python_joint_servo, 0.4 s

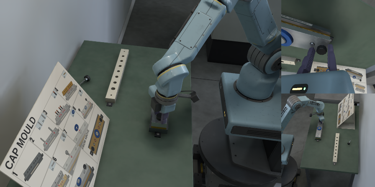R joints -32 33 15 100 -26 55 6, 441 350 69, 1 1 -100, -52 86 0, 36. Torso joints 295. Camera 470 983 724, 6 -75 -66, -99 -12 5
arm.servo_j([-0.559, 0.583, 0.263, 1.745, -0.453, 0.969, 0.112])
arm.gripper.move(0.036)
torso.move(0.295)

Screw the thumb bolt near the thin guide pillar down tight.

arm.servo_j([-0.384, 0.590, 0.492, 1.798, -0.613, 0.977, -0.689])
